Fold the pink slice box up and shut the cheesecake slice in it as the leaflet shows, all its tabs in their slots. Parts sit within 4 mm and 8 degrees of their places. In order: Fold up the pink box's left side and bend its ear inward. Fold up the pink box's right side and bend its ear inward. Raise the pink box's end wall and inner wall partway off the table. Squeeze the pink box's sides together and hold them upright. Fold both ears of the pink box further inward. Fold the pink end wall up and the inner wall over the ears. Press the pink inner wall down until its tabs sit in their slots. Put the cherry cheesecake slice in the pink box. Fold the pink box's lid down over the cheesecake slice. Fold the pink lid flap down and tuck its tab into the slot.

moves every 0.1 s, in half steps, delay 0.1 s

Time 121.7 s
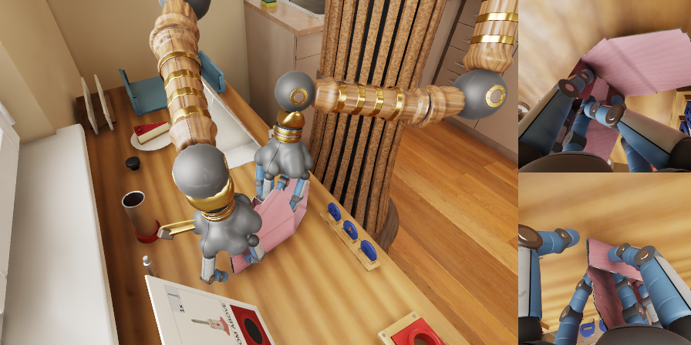C544 R486650343511598514554482582073t500440679i519499680m499533690r477500681e463545431 L507650376485596475553529580000t500473660i532495689m499464690r468496690e620595407

Ri492502496r508501497 Li500498500
Rr508502497
hold
Ri492501496
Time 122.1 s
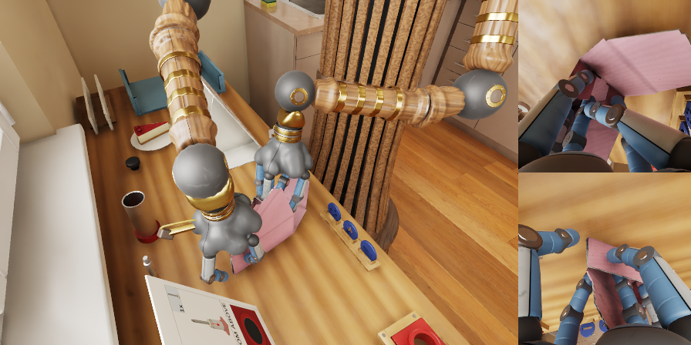C544 R486650343511598514554482582073t500440679i519499680m499533690r478500681e463545431 L507650376485596475553529580000t500473660i532495689m499464690r467496690e620595407

hold
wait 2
L509494504r500499500
L513486509m500502499
L520476521496500502500r501500500
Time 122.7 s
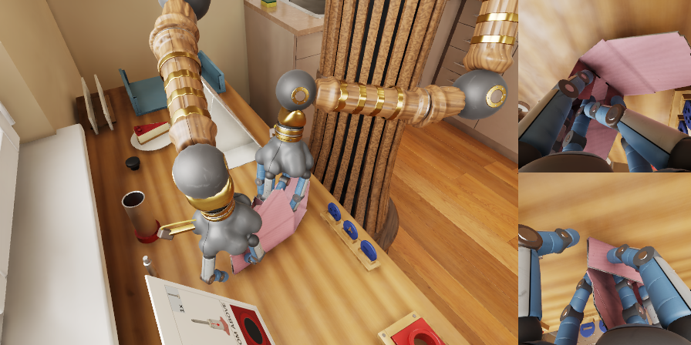C544 R486650343511598514554482582073t500440679i518500679m499533690r477500681e463545431 L508649376485596475553529580000t500473660i532494689m499465690r467495690e621596408

L524466535493500504500m500501500r501501500e525512519
L535458552491500504500i500500501m500499500e532518533
L546456564493500504500i500501500e538524548
L549466571493500504500i499502500m500502500e544518538
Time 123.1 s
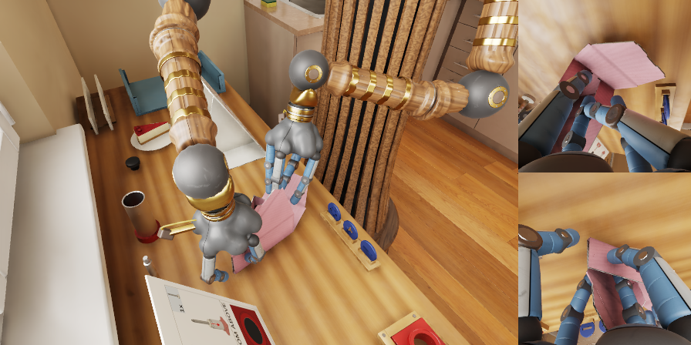C544 R486650343511598514554482582073t500440679i518500679m499533690r477501681e463545431 L515641386481594470552535578000t500472660i534493690m499463690r468496690e629601417

L551478575493500504500t500499499e548504507
L552494577492500502500i498501499e553494485
L554510576494500501500i498500499m500503500e552482460
L551528571495500503500i507500501m500504499e548480462
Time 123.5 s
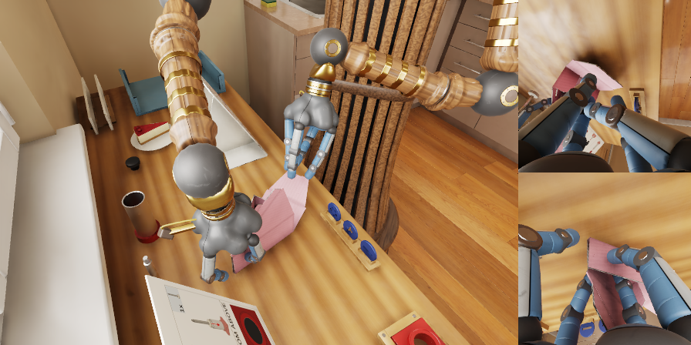C544 R486650343511598514554482582073t500440679i518500679m499533690r477501681e463545431 L526638403478591464551542575000t500472660i521495687m499463691r468496690e641600414

L544546561495500503500m500505499e540486478
L529542544496500500500
L513522521
hold
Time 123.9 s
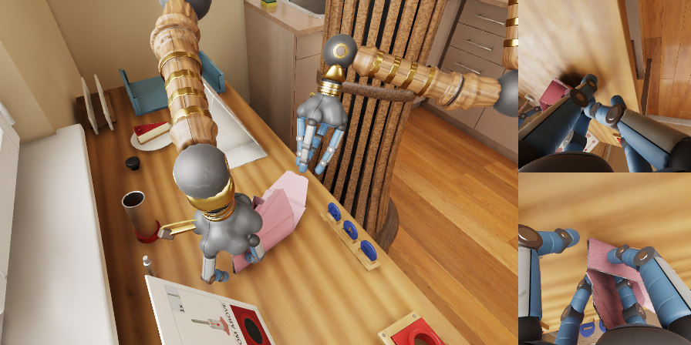C544 R486649343511598514554482582073t500440679i518500679m499533690r477501681e463545431 L532646412477589461550546573000t500473660i524495688m499464690r468496690e647598411

hold
R501498502
Lt500499499
L501500502499500503500
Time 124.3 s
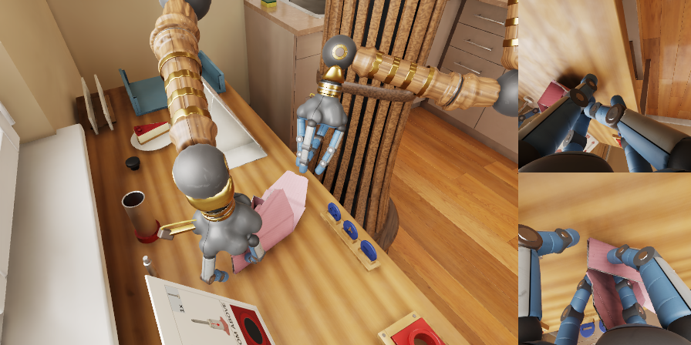C544 R486650343511598514554482582073t500440679i518500679m499533690r477502681e463545431 L532646411477589461550545574000t500473660i524495688m499464690r468496690e647598411

L496512500492500506500
L492528497485500510500
L490536498483498511500m500503499
L489532496483498511500t500499499
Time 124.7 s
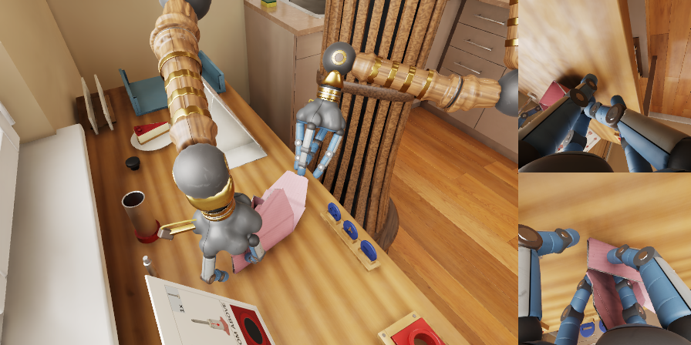C544 R486650343511598514554482582073t500440679i518500679m499533690r477502681e463545431 L530651410472584453547554570000t500473660i524495688m499464690r468496690e648597411

L490522494487500506500
L492512488m500502499
L493502490m500501500
L496494493m500501500
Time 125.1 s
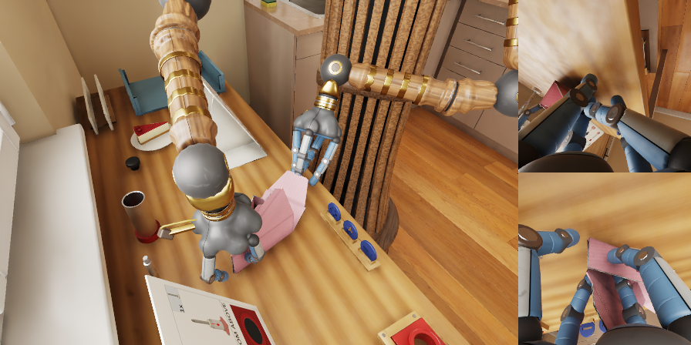C544 R486650343511598514554482582073t500440679i518500679m499533690r477502681e463545431 L527654408470581449545559567000t500472660i524495688m499464690r468496690e647597411

L496482493
L493474490
L490470485
L488466481
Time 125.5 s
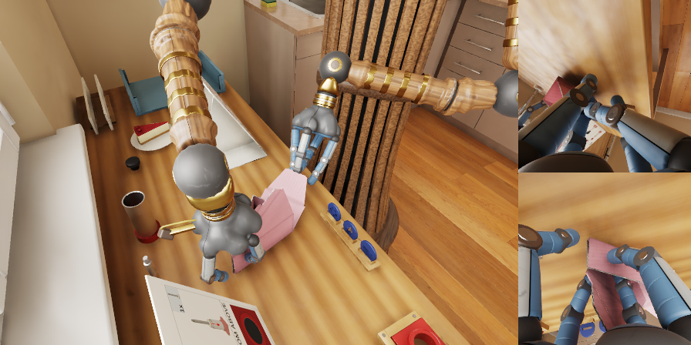C544 R486650343511598514554482582073t500440679i518500679m499533690r477501681e463545431 L526650405470581449545559567000t500472660i524495688m499464690r468496690e646597410

L486466476t500499499m500503500
L481468471t500498499m500504500
L479472468495500503500m500506499
L479476468494500505500t500500499m500504499
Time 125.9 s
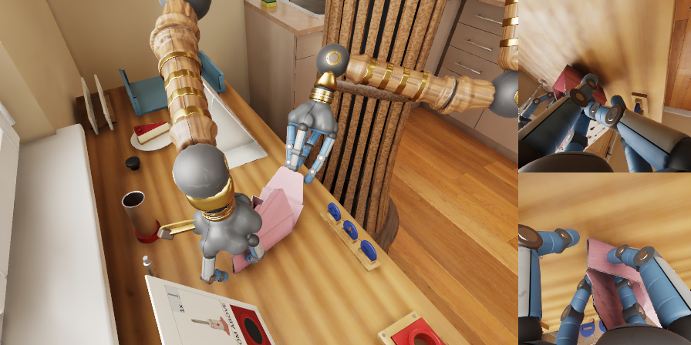C544 R486650343511598514554482582073t500440679i518500679m499533690r477501681e463545431 L522643399470580448545560566000t500473661i524495688m499463691r468496690e643598410

L478480464500500500500t500498498m500501499
L479484463509500496500t500499499m500503499
L487492478t500501501
L496496493502500499500t500500499m500502499
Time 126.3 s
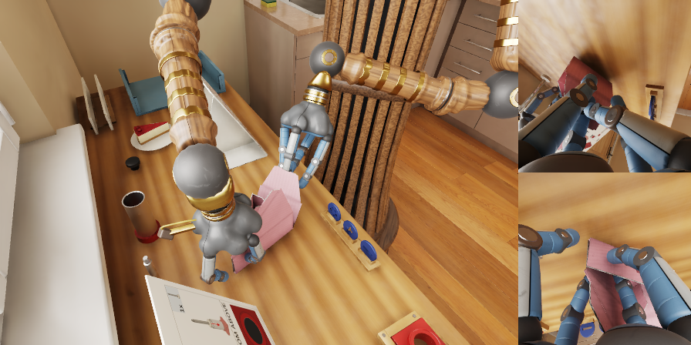C544 R486650343511598514554482582073t500440679i518500679m499533690r477501681e463545431 L517640392471582451546557568000t500473661i524495688m499464690r468496690e639598411

Lt500500499m500503499
Lt500501501
Lt500505504i507500502m501493500
Lt500511507
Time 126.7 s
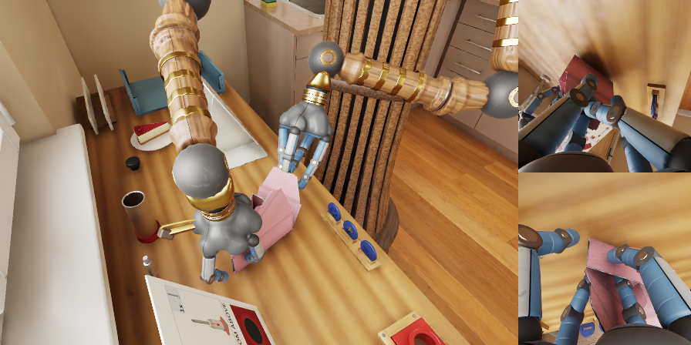C544 R486650343511598514554482582073t500440679i518500679m499533690r477501681e463545431 L517640392471582451546557568000t500475662i525495688m500465689r468496690e639598411

Lt500510507
Lt500510506m500494500
Lt500511506m500494500
Lt500511505m500494500
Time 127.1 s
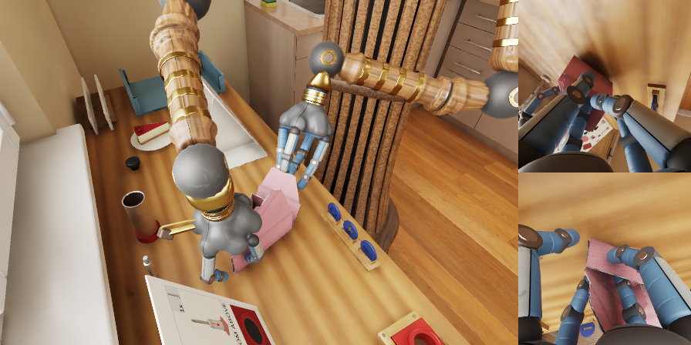C544 R486650343511598514554482582073t500440679i518500679m499533690r477501681e463545431 L517640392471582451546557568012t500489670i529495690m500457689r468496690e639598411

Lt500511505m500494499
Lt500511505m500494499
Lt500511504m500494499
Lt500511504m500494499
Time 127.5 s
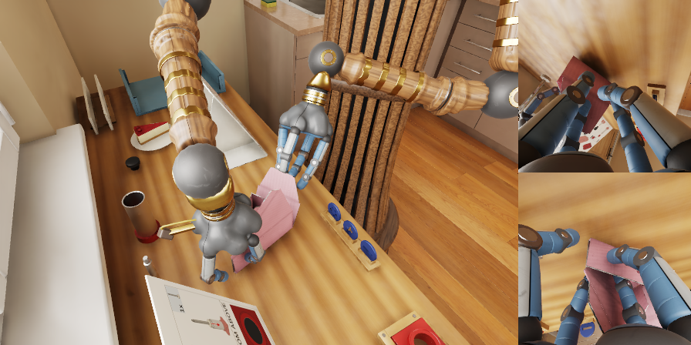C544 R486649343511598514554482582073t500440679i518500679m499533690r477501681e463545431 L517640392471582451546557568032t500503677i529495690m500452688r468496690e639598411

Lt500511504m500494499
Lt500511503m500494499
Lt500511503m499494499
Lt500511503m499494499
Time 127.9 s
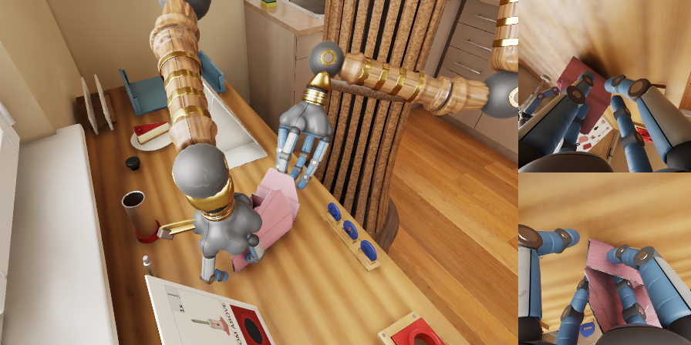C544 R486649343511598514554482582073t500440679i518500679m499533690r477501681e463545431 L517640392471582451546557568052t500518681i529495690m500446687r468496690e639598411

Lt500511502m500494498
L501498502t500511502m500494498
Lt500512501m501494498
Lt500512500m501494498
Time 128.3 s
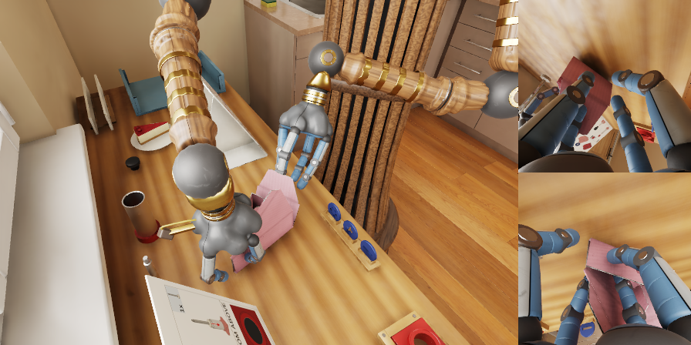C544 R486649343511598514554482582073t500440679i518500679m499533690r477501681e463545431 L517640392471582451546557568072t500532684i529495690m500441684r468496690e639598411

Lt500512500m501494498
Lt500511500m501494498
Lt500511500m500494498
Lt500511499m500497498
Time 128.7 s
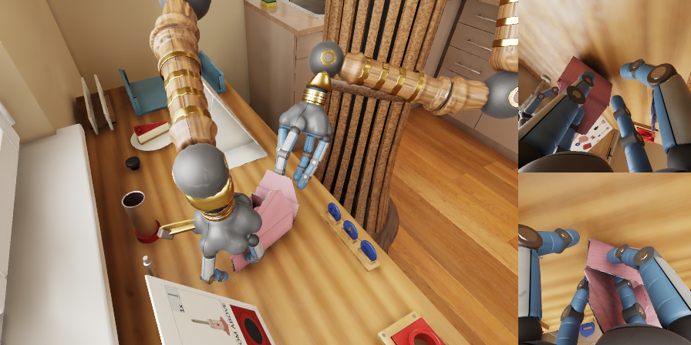C544 R486649343511598514554482582073t500440679i518500679m499533690r477501681e463545431 L517640392471582451546557568092t500547684i529495690m501435682r468496690e639598411

Lt500509499m499502498
Lt500504499
R501500502 Lt500500498
R501504502 Lt500498498m500500499
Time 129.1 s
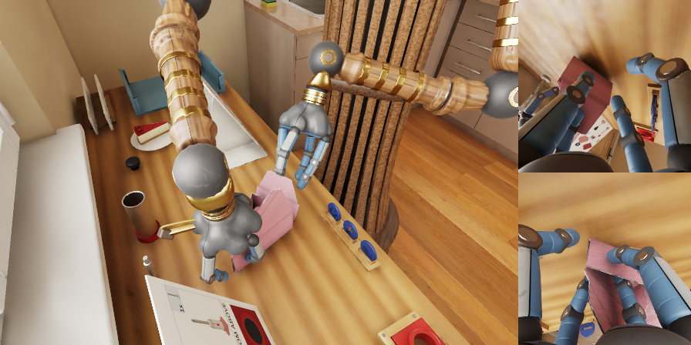C544 R486650343511598514554482582073t500440679i518500679m499533690r477502681e463545431 L517640392471582451546557568098t500555682i529495690m500437680r468496690e639598411

R502506504 Lt500497498m500500499
Lt500496498
Lt500495498m499500499
Lt500495498
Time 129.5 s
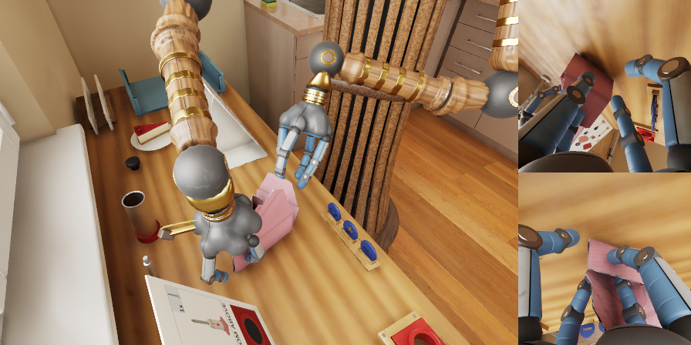C544 R486650343511598514554482582073t500440679i518501679m499533690r477502681e463545431 L517640392471582451546557568092t500550680i529495690m500438678r468496690e639598411

Lt500496498m499500499
Lt500496498m500500499
Lt500496497m500500499
L493502495500498500500t500496497m500500499
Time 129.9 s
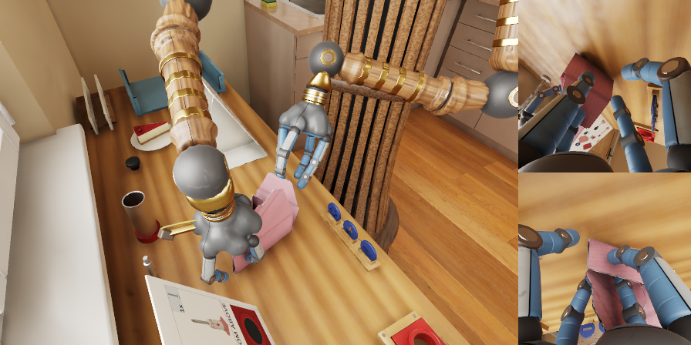C544 R486650343511598514554482582073t500440679i518501679m499533690r477502681e463545431 L517640392471582451546557568085t500544677i529495690m499439677r468496690e639598411

L473510473498496501500t500496497m499500499
L459518458495496503500
L465524457493498504500t500499500
L475522463494500505500t500502502
